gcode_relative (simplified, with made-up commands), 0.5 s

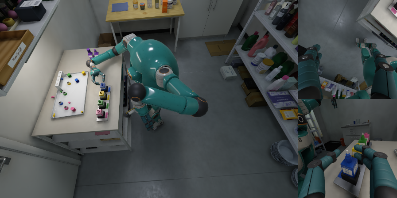R 391 -182 971, 2 100 -8, 99 -3 -10, 33, tips 0 -26 146, 12 24 147, -12 25 147. L 309 388 1193, 0 0 -100, 0 -100 0, 126, tips 0 75 145, 12 -74 147, -12 -74 147. Base. Camera 420 682 1874, -25 -46 -85, -83 55 -5

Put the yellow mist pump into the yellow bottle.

T1 G91 G1 X-6.4 Y40.0 Z42.3 A-5.9 B-0.1 C7.3 S33.4
